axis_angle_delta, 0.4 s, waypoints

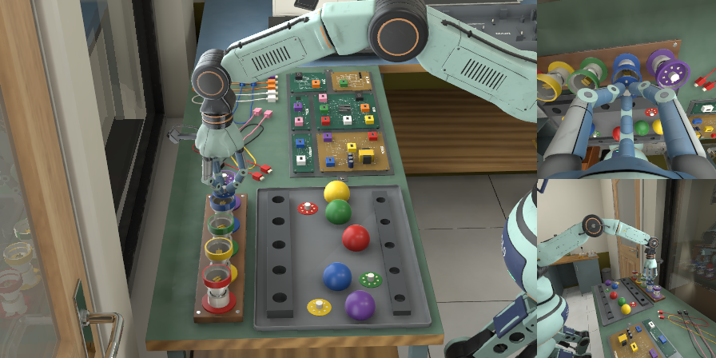R 627 -86 118, 0 0 -100, -59 -81 0, 8, tips 0 -11 146, 10 6 146, -11 7 146. Base. Camera 504 1289 1061, 2 -83 -56, -100 0 -3

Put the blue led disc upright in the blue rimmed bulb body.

position: 0.3 0.0 -0.7; rotation: -0.09 -1.00 0.03 0.5; gripper: 0.0; thumb: 0.0 0.8 -0.4; index: -1.0 -0.6 -0.6; middle: 1.0 -0.6 -0.6
base: 0.0 0.0 0.0
